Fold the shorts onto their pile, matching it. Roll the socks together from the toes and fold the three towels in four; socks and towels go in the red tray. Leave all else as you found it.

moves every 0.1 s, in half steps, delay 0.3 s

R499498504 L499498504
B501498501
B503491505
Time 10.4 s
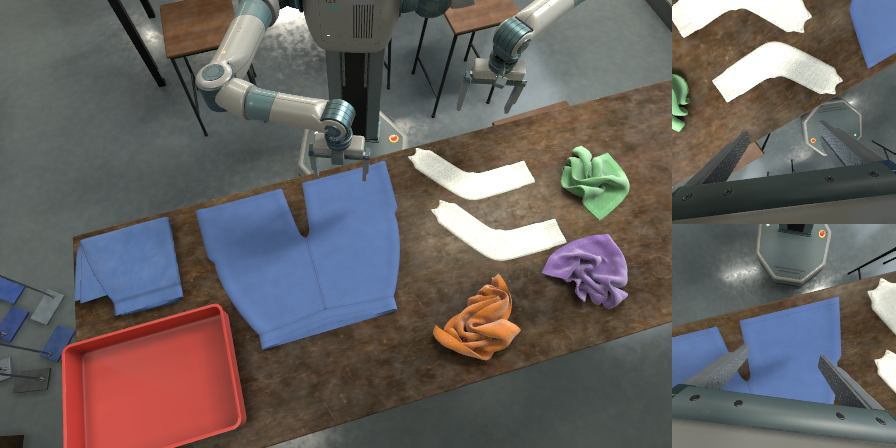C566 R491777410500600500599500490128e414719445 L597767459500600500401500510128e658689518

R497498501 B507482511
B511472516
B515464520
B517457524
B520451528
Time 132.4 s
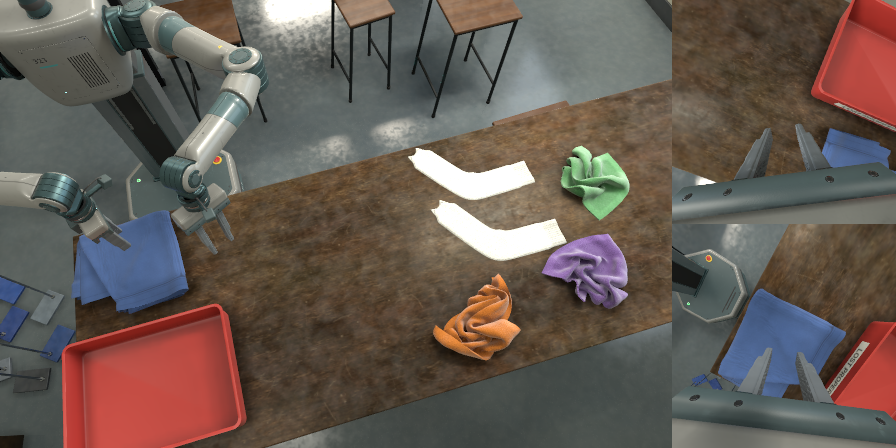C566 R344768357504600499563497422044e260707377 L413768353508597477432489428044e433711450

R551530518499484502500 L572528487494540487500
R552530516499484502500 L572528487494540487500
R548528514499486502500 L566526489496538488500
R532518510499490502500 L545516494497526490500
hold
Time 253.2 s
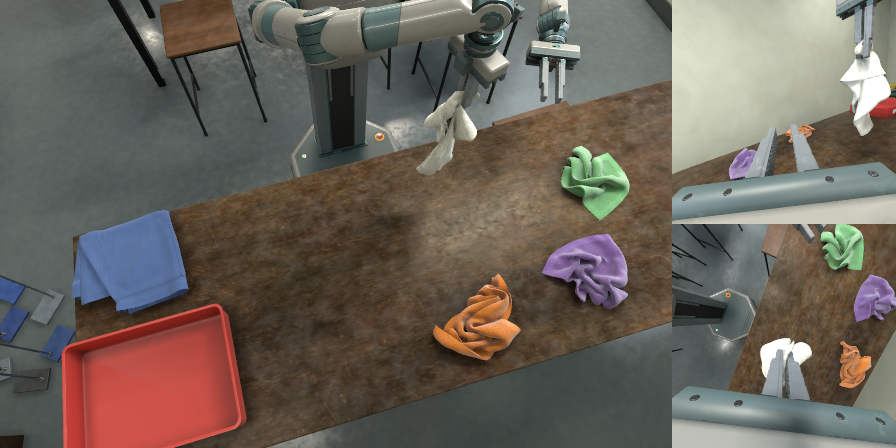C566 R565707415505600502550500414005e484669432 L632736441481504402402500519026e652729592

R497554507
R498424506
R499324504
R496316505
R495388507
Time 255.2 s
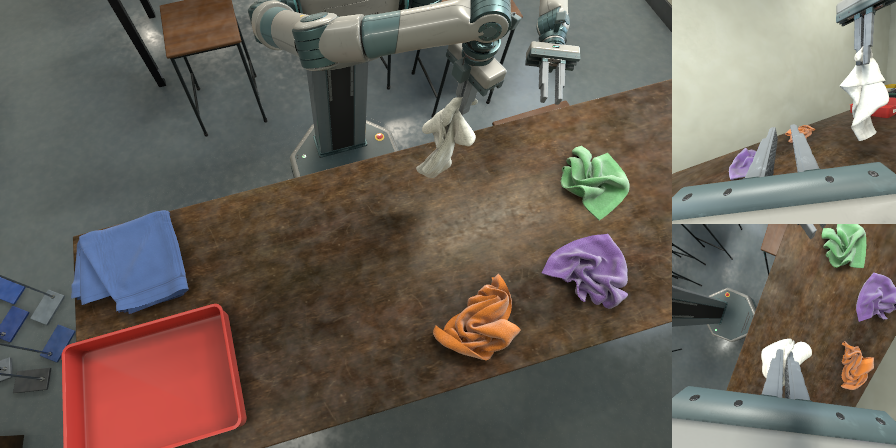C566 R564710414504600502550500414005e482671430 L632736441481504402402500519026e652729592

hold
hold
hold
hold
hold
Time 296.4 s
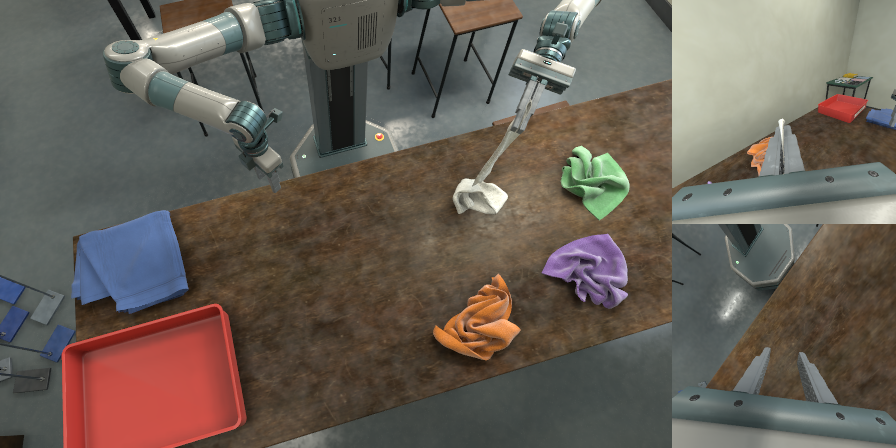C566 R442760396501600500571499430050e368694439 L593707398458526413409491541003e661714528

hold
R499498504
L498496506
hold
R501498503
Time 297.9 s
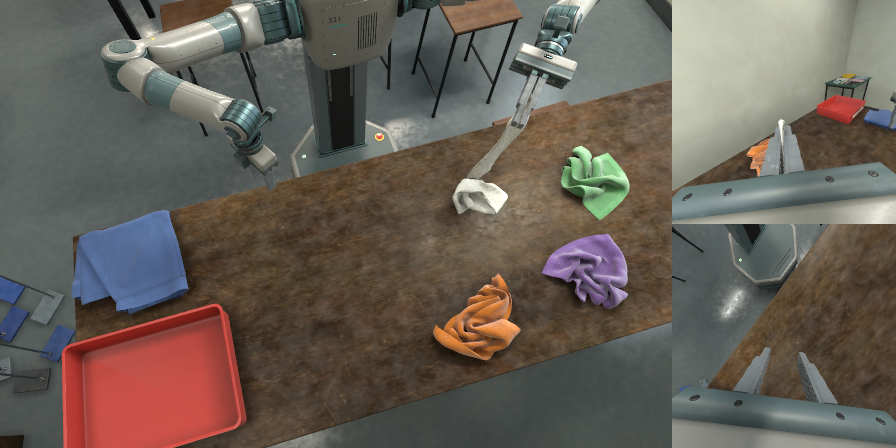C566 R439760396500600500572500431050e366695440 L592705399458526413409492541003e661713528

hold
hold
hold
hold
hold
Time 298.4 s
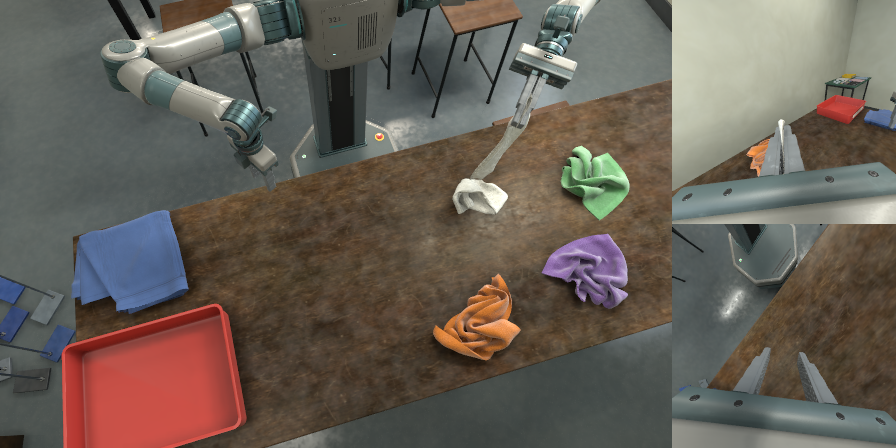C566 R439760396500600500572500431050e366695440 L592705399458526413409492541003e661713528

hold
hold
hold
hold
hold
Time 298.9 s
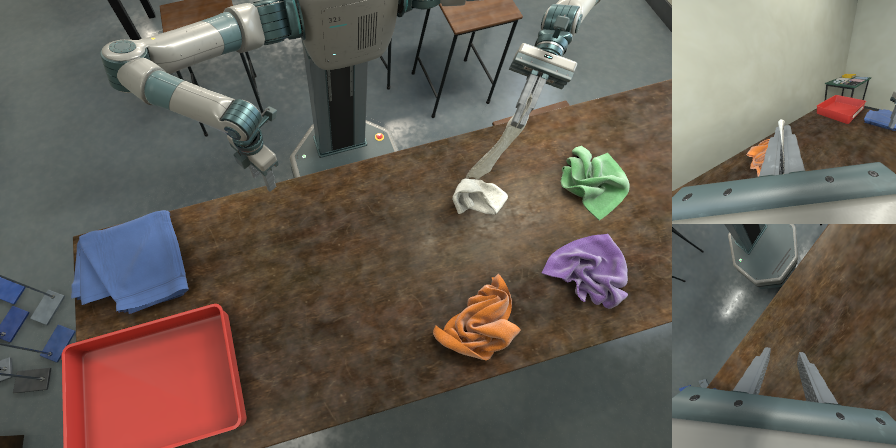C566 R439760396500600500572500431050e366695440 L592705399458526413409492541003e661713528

hold
hold
hold
R536504501500504500500 L510498508501498503500
R575510499500506500500e558474456 L523498513502496505500
R604512497500508500500e582466442 L533498515503496508500
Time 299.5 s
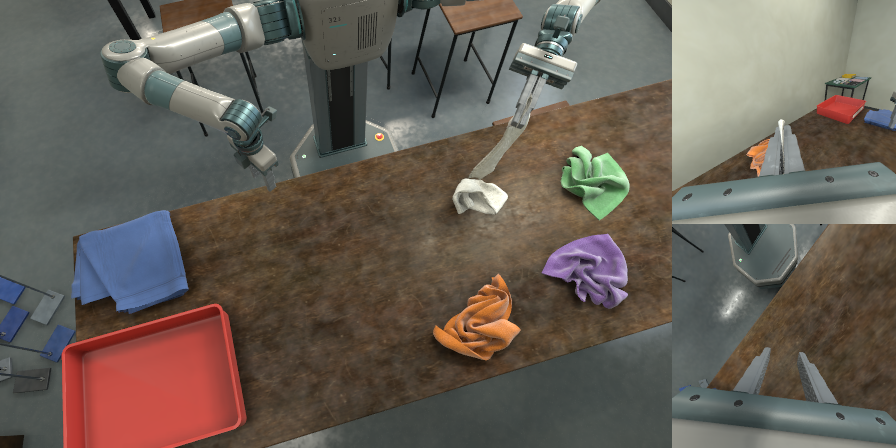C566 R439760396500600500572500431050e366695440 L592705399458526413409492541003e661713528

R611512496500508500500e589468442 L537500516505496508500
R610514498501508498500e590474445 L535498516505496508500
R608514499501508498500 L530496516505496508500
R606514498499508497500 L530496516503496508500
R606514498498508499500 L530498516503496508500
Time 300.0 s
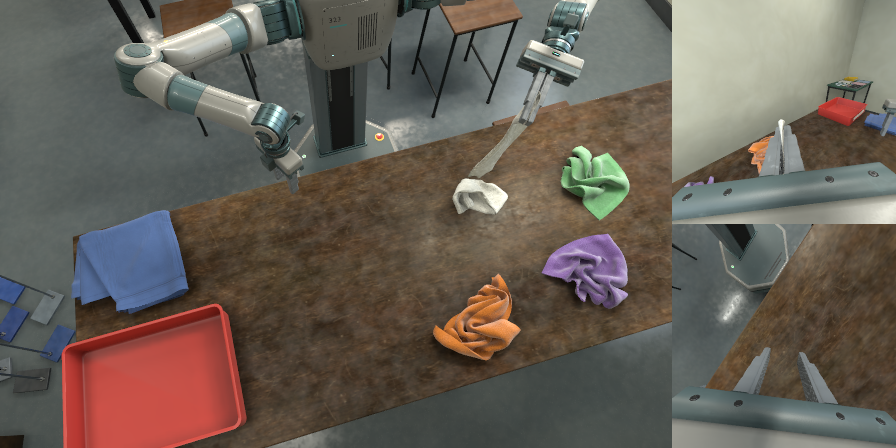C566 R457763395499600500569501427050e378690432 L598705401459527413409486539003e661714532

R607514496498508499500e600488457 L530498516505496508500
R607514496500508500497e601490460 L532498517505496508500
R607514496499508497500e602494464 L530498516505496508500
R606514498499508497500e600500468 L530498516505496508500
R606514498499508497500e603502473 L530498516506496507500
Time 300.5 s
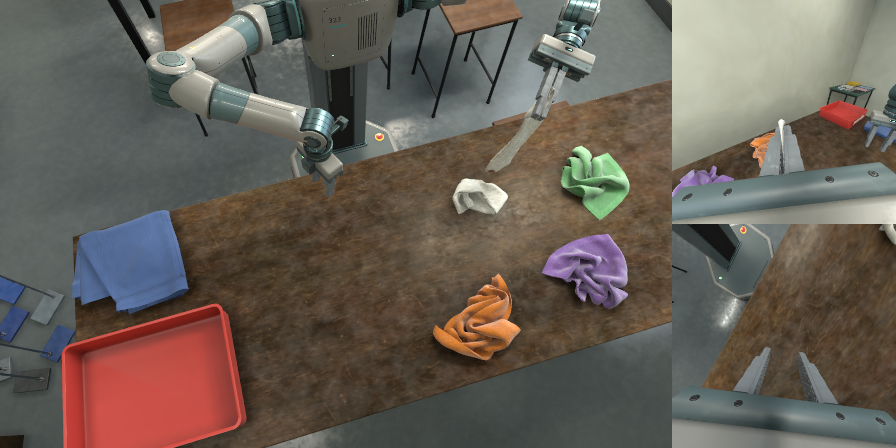C566 R482766395499600500564501423050e400685421 L606705404460527412409479535003e662716537

R604514497501508498500e604506476 L528498515506496507500
R604514497500506500500 L528496515503496508500
R605514495498506499500 L528496515503494508500
R606514498498508499500 L530496516505494508500
R606512498499508497500 L528498515505496508500
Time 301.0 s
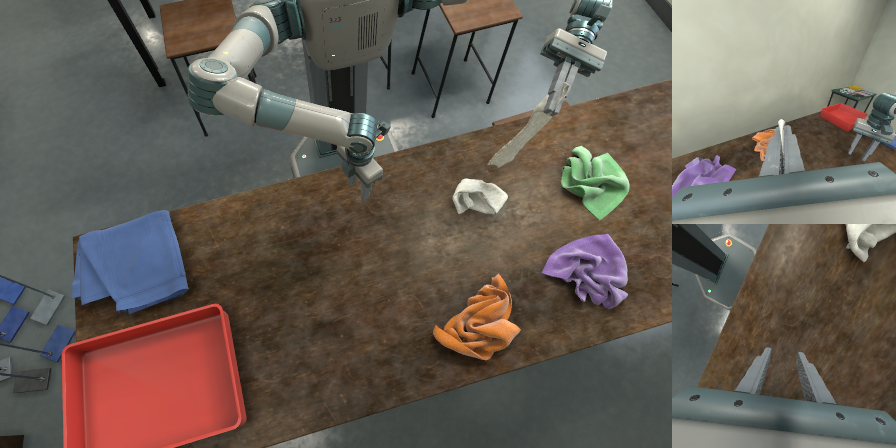C566 R507770394500600501559501419047e423684414 L613705407461528412409472531003e662717542

R606514498499508497500e608518497 L528498515505496508500
R605514495499508497500e609520501 L528498515505496508500
R605514495498508499500e611524506 L530496516505496508500
R604514497498508499500e610530510 L530496516505496508500
R604514497499508497500e613534513 L528498515505496508500
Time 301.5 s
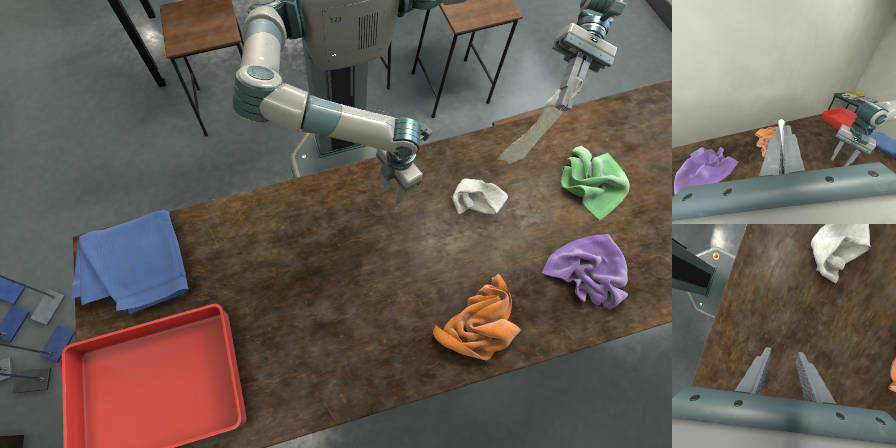C566 R531773393500600501554501416047e447687412 L621705411463529412410465526003e662718546

R604514497499508497500 L528498515503494508500
R605514495499508497500 L528498515503494508500
R604514497498508499497 L528496515505496508500
R606514498498508499500 L528496515505496508500
R600512498498506499500 L527496515506496507500
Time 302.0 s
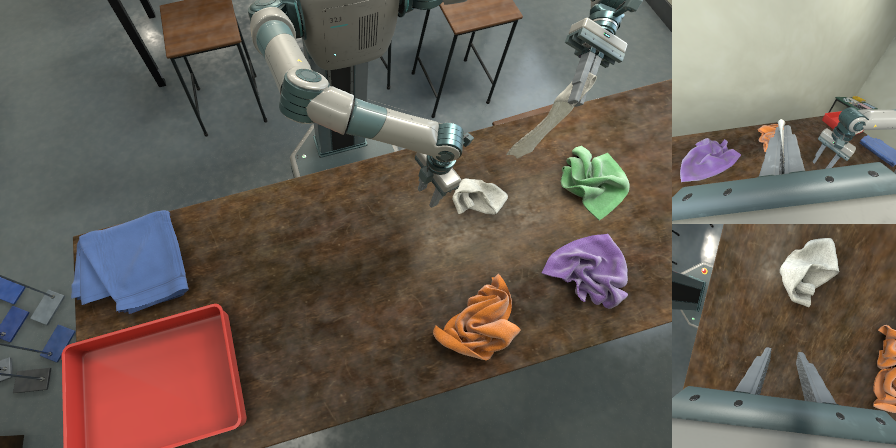C566 R556777391500600501549501413047e472693414 L628705414464530412412458522003e662719550

R566506500 L517498511
R530502501 L506496507501498503500
hold
hold
hold
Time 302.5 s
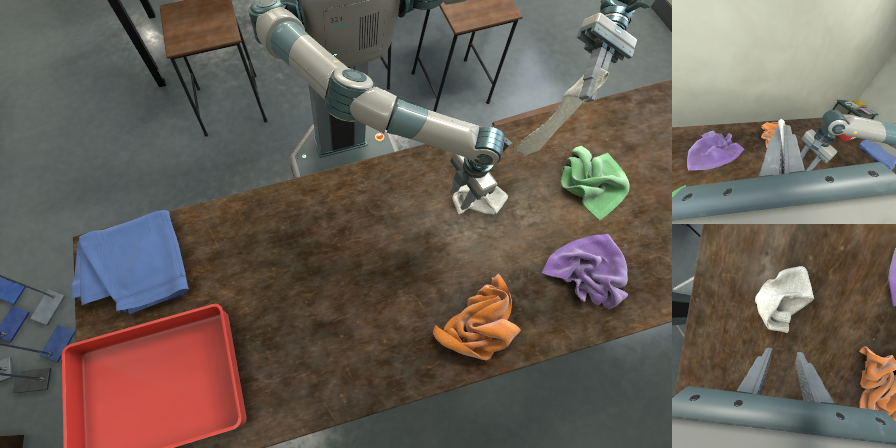C566 R577780391499600501544501410044e497704423 L635705416465531412414453518003e662720553

hold
hold
hold
hold
hold
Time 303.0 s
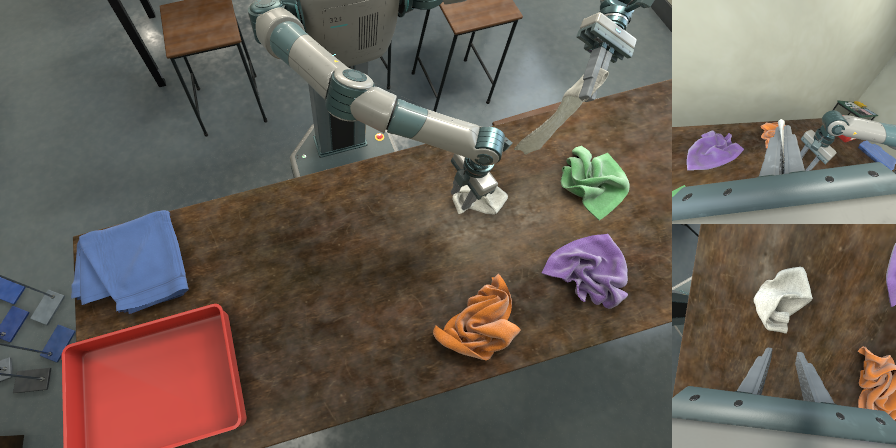C566 R577780391500600500545500410044e498704423 L635705416465531412414452518003e662720553

hold
hold
hold
hold
hold
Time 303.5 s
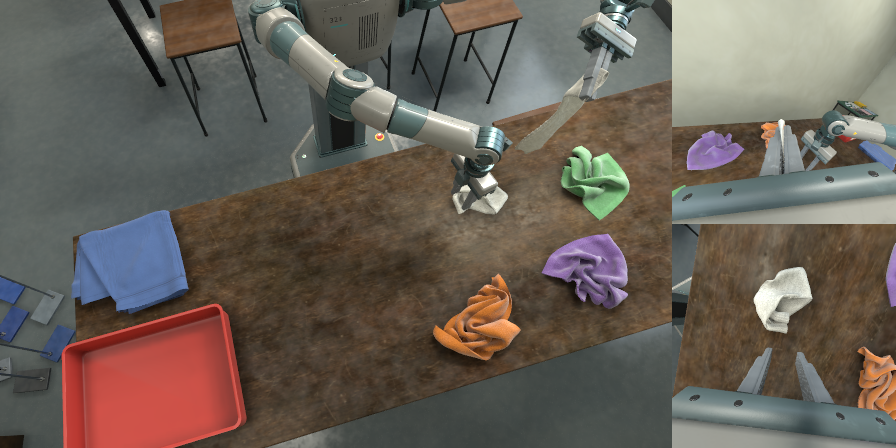C566 R577780391500600500545500410044e498704423 L635705416465531412414452518003e662720553

hold
hold
hold
hold
hold
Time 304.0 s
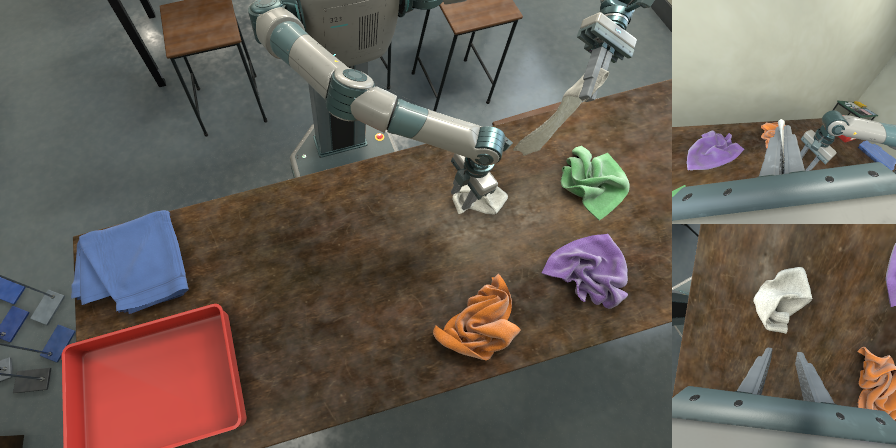C566 R577780391500600500545500410044e498704423 L635705416465531412414452518003e662720553

hold
hold
hold
hold
hold
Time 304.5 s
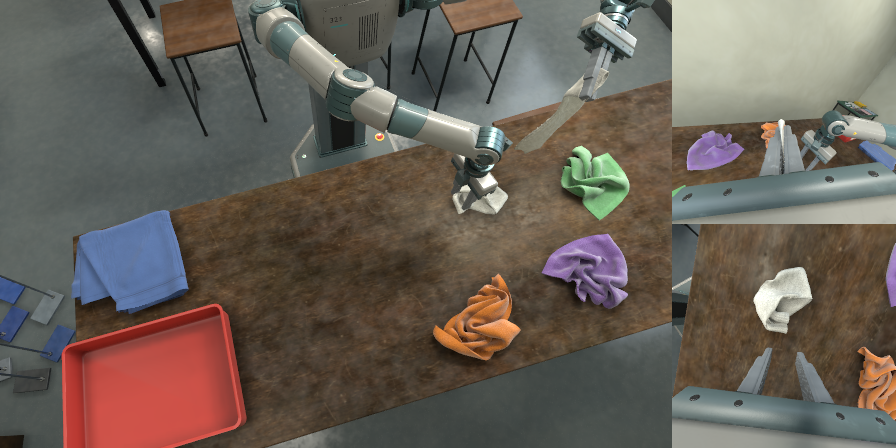C566 R577780391500600500545500410044e498704423 L635705416465531412414452518003e662720553

hold
hold
hold
hold
hold
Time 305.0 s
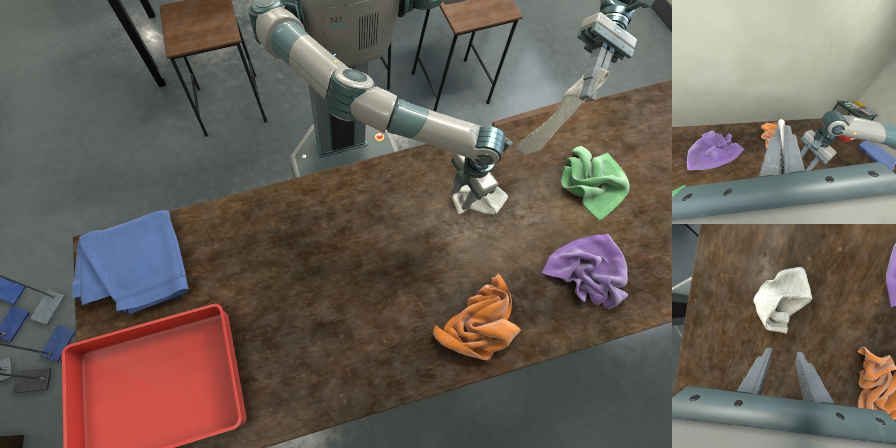C566 R577780391500600500545500410044e498704423 L635705416465531412414452518003e662720553

hold
hold
hold
hold
hold
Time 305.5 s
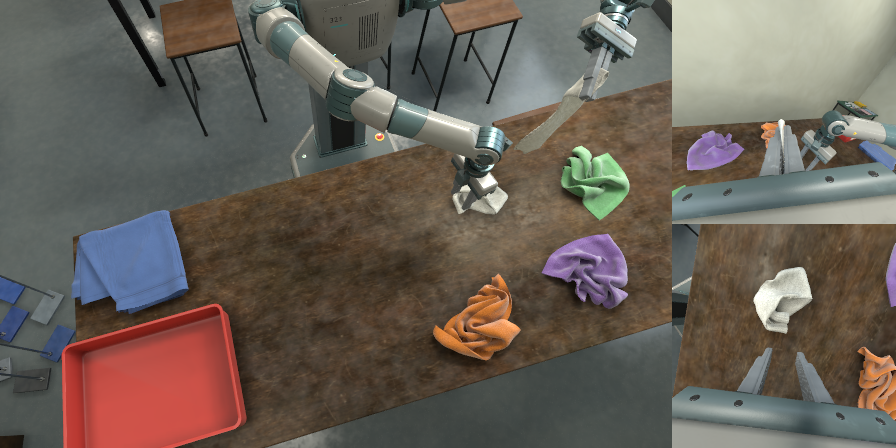C566 R577780391500600500545500410044e498704423 L635705416465531412414452518003e662720553

hold
hold
hold
hold
hold
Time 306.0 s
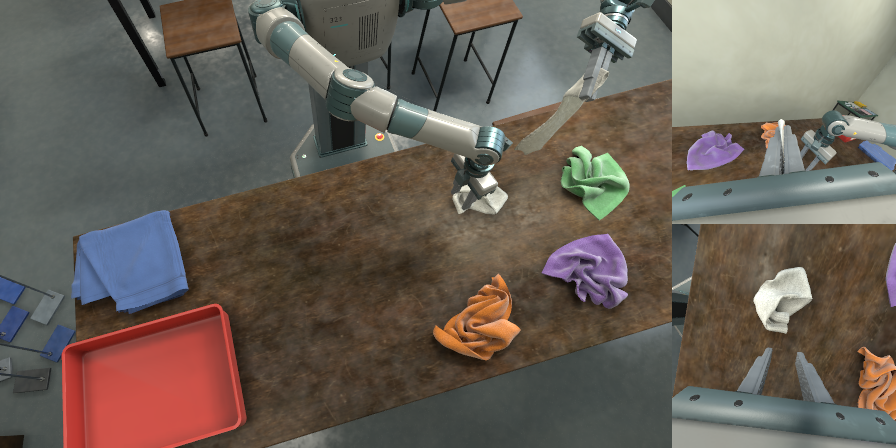C566 R577780391500600500545500410044e498704423 L635705416465531412414452518003e662720553

hold
R500502504498488499500
R506508507497472501500
R507512509497462501500
R509514510496460500500
R508512507496460500500
R508512507496460500500
R508512507495460502500
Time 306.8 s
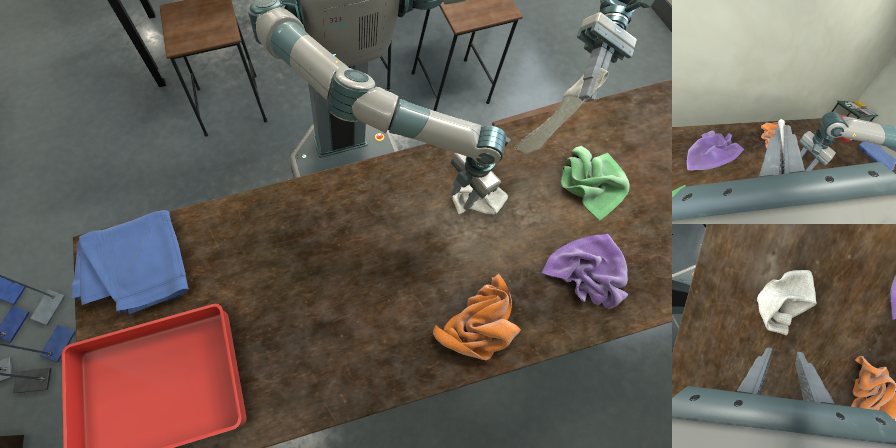C566 R578781391500600499556499417044e499705424 L635705416465531412414452518003e662720553

R507514509496460500500
R509514510496460500500
R507512509497460501500
R509512510497458503500
R509512510495458502500
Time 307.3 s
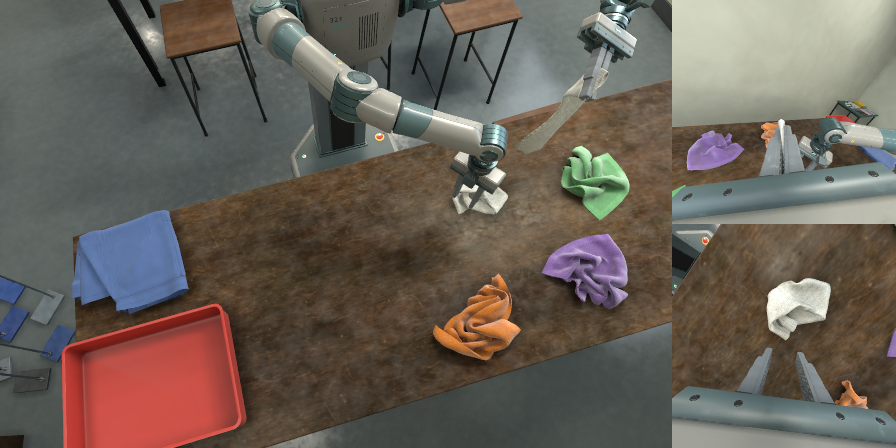C566 R581785393500600495579498439044e500707424 L635705416465531412414452518003e662720553

R509512510496460500500
R510512508496460500500
R508512507496460500500
R509514510496460500500e515512506
R509512510496460500500e515510506
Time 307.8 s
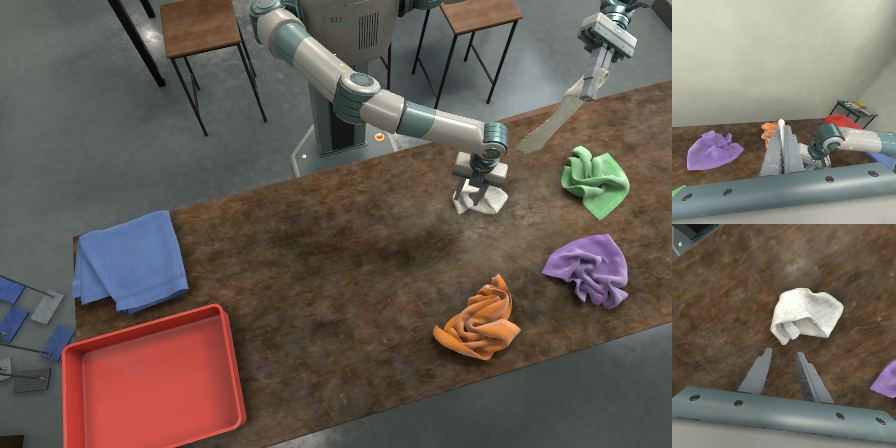C566 R583788395500600492595497467044e502709425 L635705416465531412414452518003e662720553

R510512508497460501500e512510509
R510512508497460501500e510516506
R507514509496460500500e510516502
R509514510496460500500
R509512510496460500497
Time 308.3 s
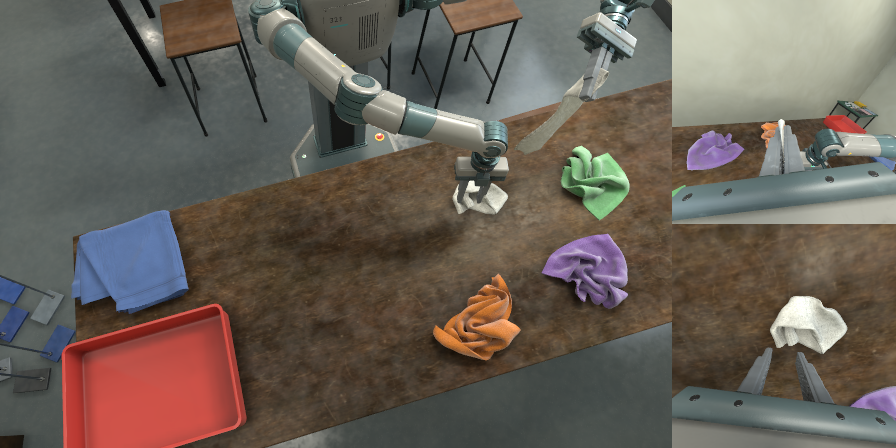C566 R586791396502599490600498499044e503710425 L635705416465531412414452518003e662720553

R510512508496460500500
R509512510496462500500
R506520507497474501500
R502530505
R499536502
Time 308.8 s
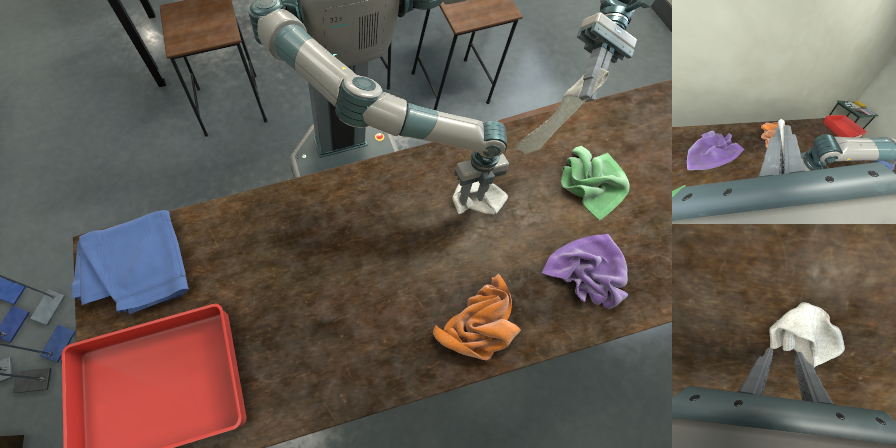C566 R589795398505599488595499530041e503713425 L635705416465531412414452518003e662720553

R499538502
R500538500
R499536502
R497522501
hold
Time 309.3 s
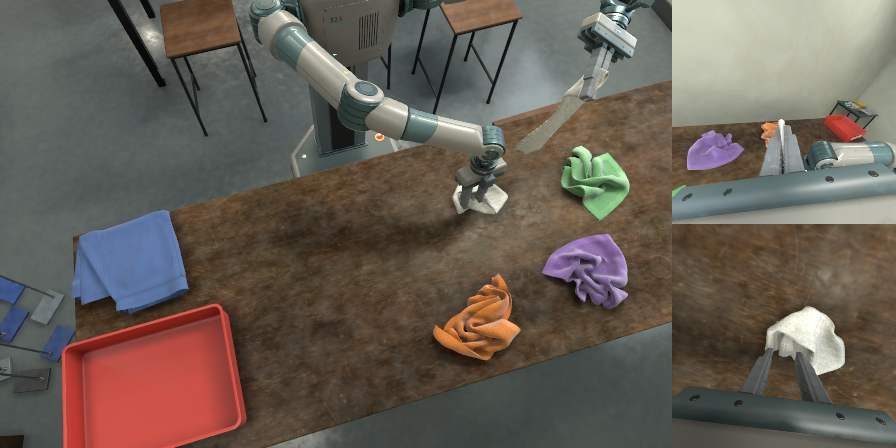C566 R590802398506599488591500541041e504717426 L635705416465531412414452518003e662720553

hold
hold
R497498501
hold
R497498501500500500490
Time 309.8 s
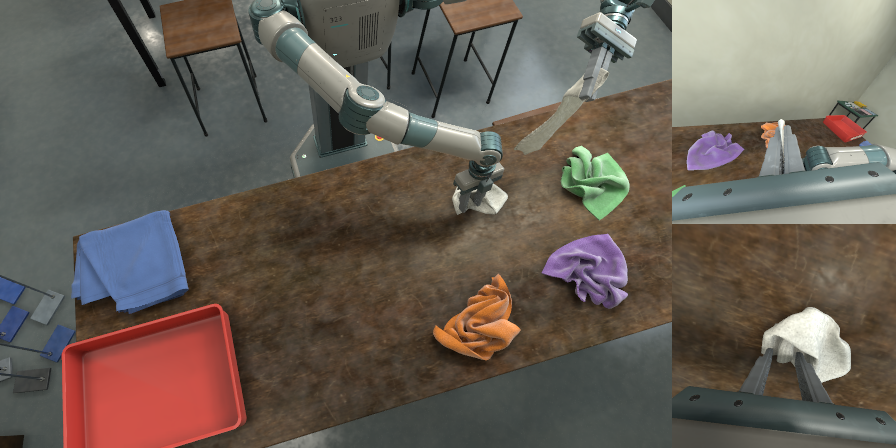C566 R590807398506599487591500541041e505721426 L635705416465531412414452518003e662720553

hold
R497496503
hold
R497496503500500500490
hold
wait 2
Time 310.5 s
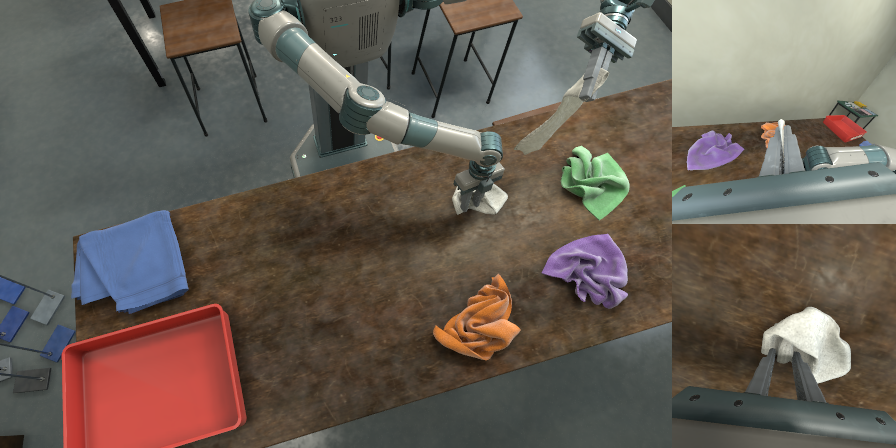C566 R590807398506599487591500541031e505721426 L635705416465531412414452518003e662720553

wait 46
R497498501500500500490
hold
hold
R497496503498500499497
hold
R496496500501500498504
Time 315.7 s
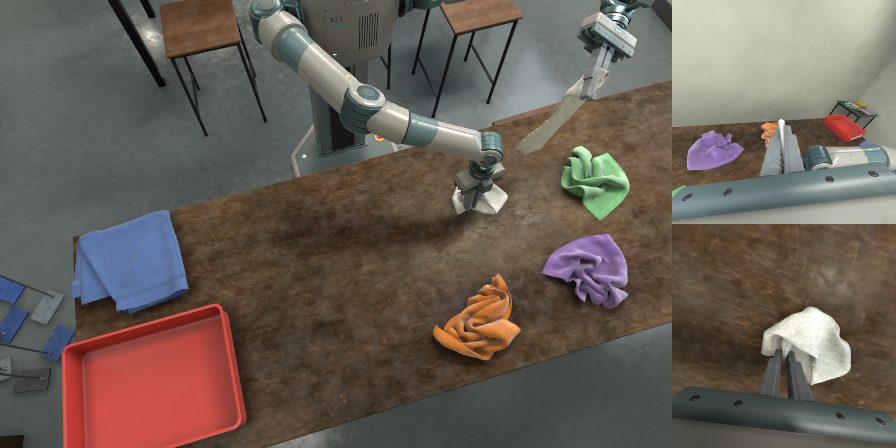C566 R590807398505599488591500541011e505721426 L635705416465531412414452518003e662720553

hold
R497498501500500500500
hold
hold
hold
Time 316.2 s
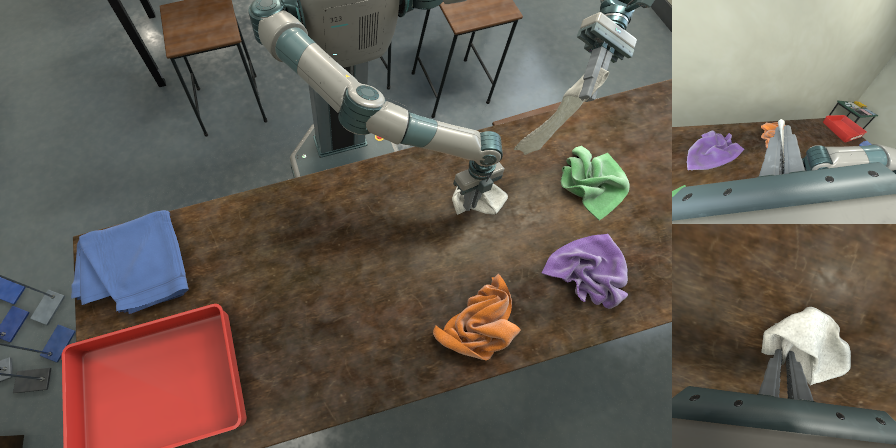C566 R590807398506599488591500541010e505721426 L635705416465531412414452518003e662720553

R497498503500500500495
R496498500501500498495
hold
R497496501
hold
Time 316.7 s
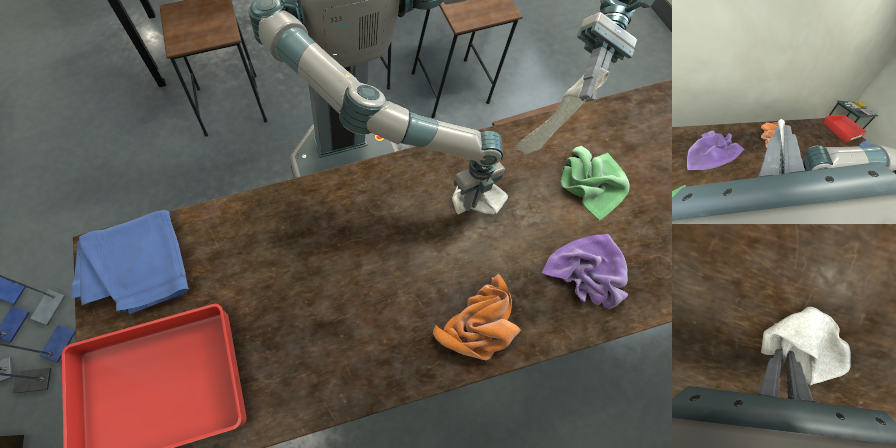C566 R591807398505599487591500541003e505721426 L635705416465531412414452518003e662720553

hold
R497498503
hold
hold
hold
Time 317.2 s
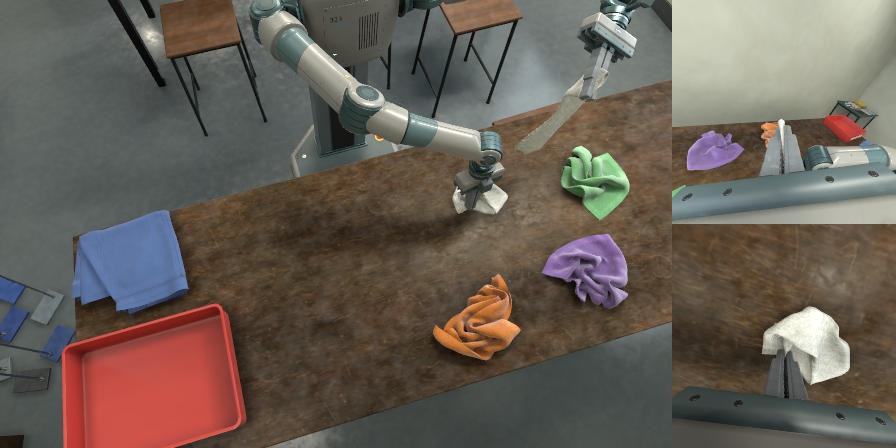C566 R591807398506599488591499541003e505721426 L635705416465531412414452518003e662720553

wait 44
R494470487498500499500
R491440473494500498500
R488420463493500497500
R487416463493500497500
R487418463493500497500
R487416463493500497500
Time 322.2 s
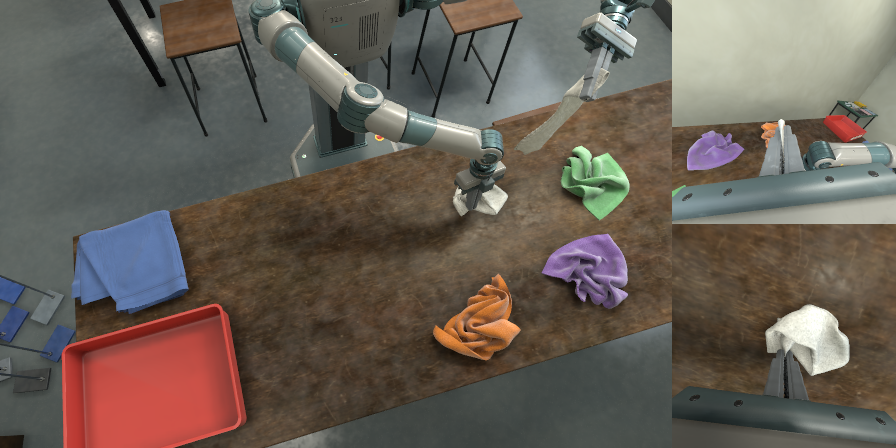C566 R590801395507599486591500541003e504718425 L635705416465531412414452518003e662720553

R477416472494502498500
R464412482496506499500
R456410487496508499500e465436495
R452410490496510499500e465438497
R454410491498510499500
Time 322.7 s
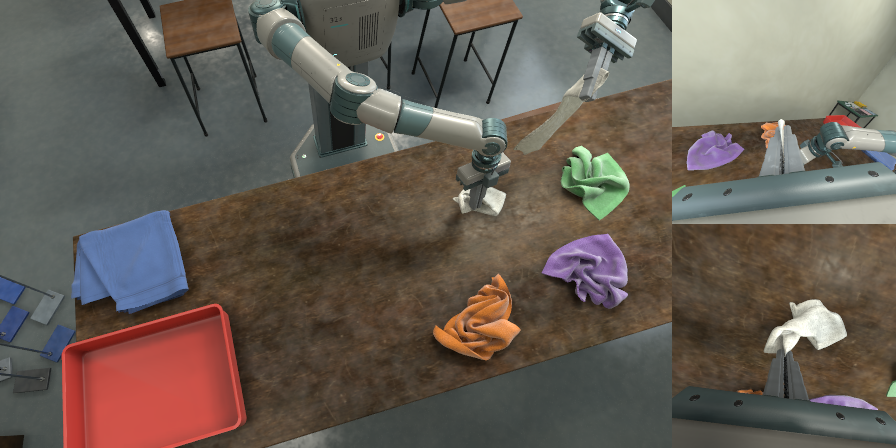C566 R587782387509598481592500540003e500708424 L635705416465531412414452518003e662720553

R456410492498508499500
R455410489498508499500
R452410490496508499500
R452408490496510499500
R453408493496510499500
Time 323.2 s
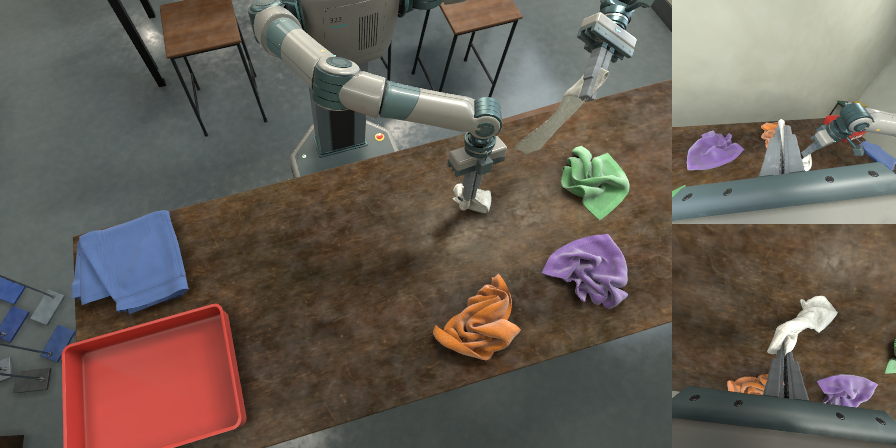C566 R577762384508597478594500534003e490693422 L635705416465531412414452518003e662720553

R450408496496510500500
R444408502492510499500
R440406507490510498500
R437404508490512498500e448436518
R437404508490512498500
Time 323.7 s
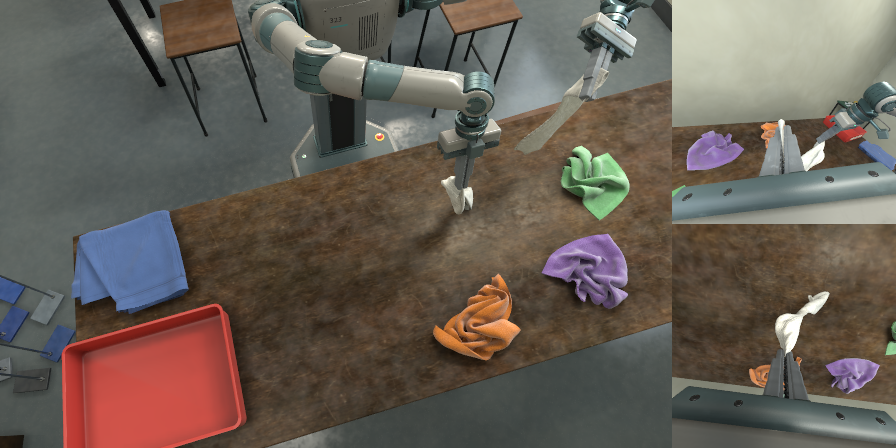C566 R567742382507596474596500527003e480681423 L635705416465531412414452518003e662720553

R437404508490512498500
R437406508490512498500
R437406508490510498500
R437406508490510498500
R441410507490510498500
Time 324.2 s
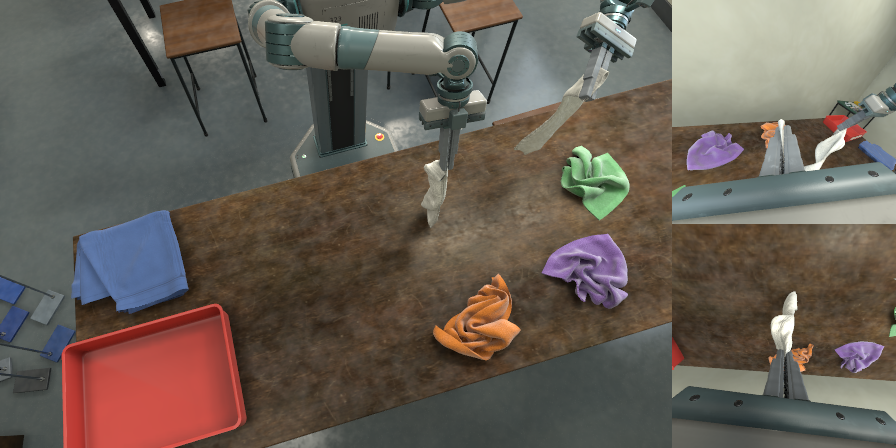C566 R554721383506593465598500518003e467666427 L634705416465531412414452518003e662720553

R458436508494508500500
hold
hold
hold
hold
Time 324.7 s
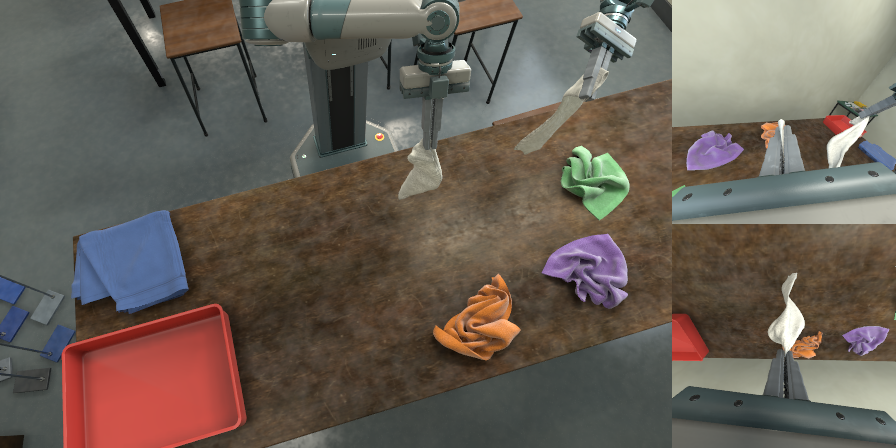C566 R542703385505591458599500511003e457656432 L634705417465531412414453518003e662720553

hold
hold
R494498504
R495498502
hold
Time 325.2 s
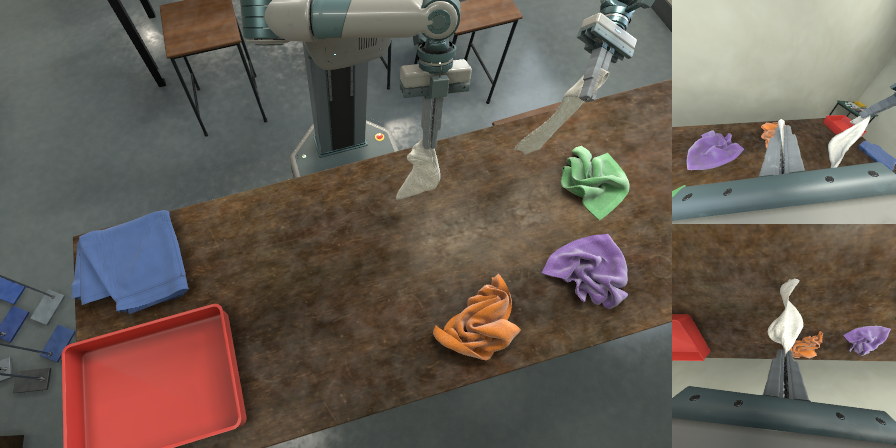C566 R542702384504591458599500511003e457656433 L635705416465531412414452518003e662720553

hold
R495498502
hold
hold
hold
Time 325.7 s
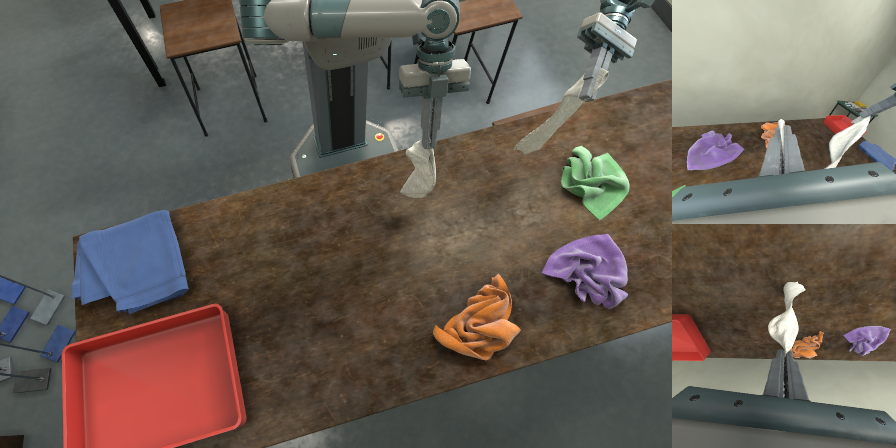C566 R542702384504591458599500511003e457656433 L635705416465531412414452518003e662720553

hold
hold
hold
hold
hold
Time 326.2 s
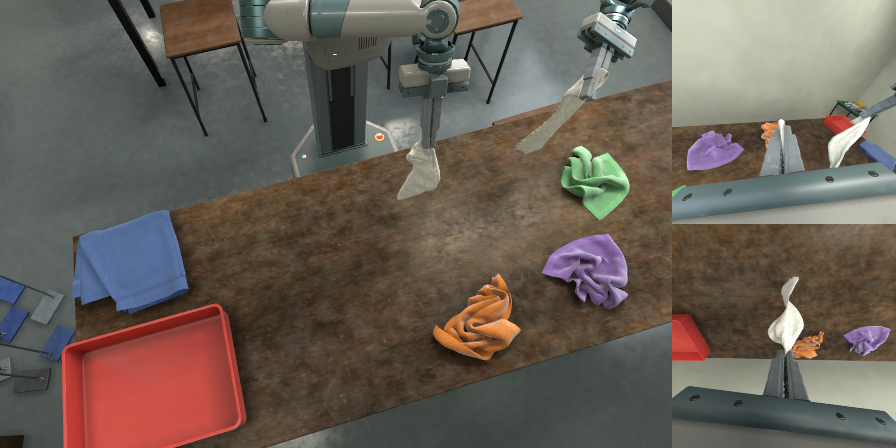C566 R542702385504591458599500511003e456656433 L635705416465531412414452518003e662720553

hold
hold
hold
hold
hold
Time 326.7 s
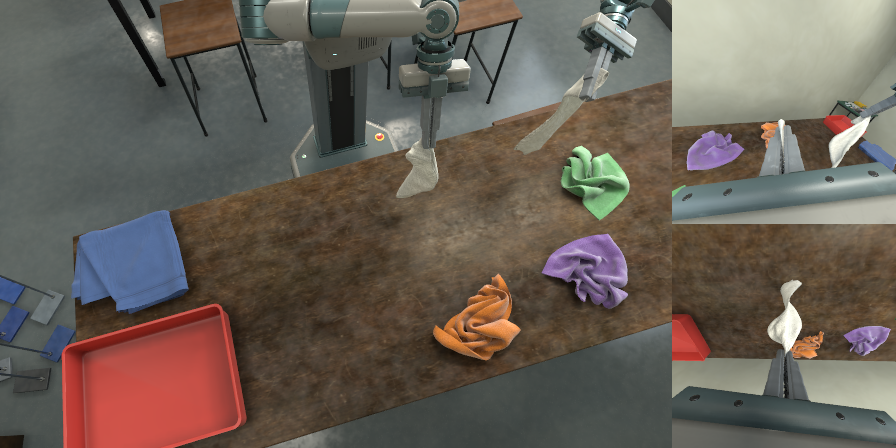C566 R542702385504591458599500511003e456656433 L635705416465531412414452518003e662720553

hold
hold
hold
hold
hold
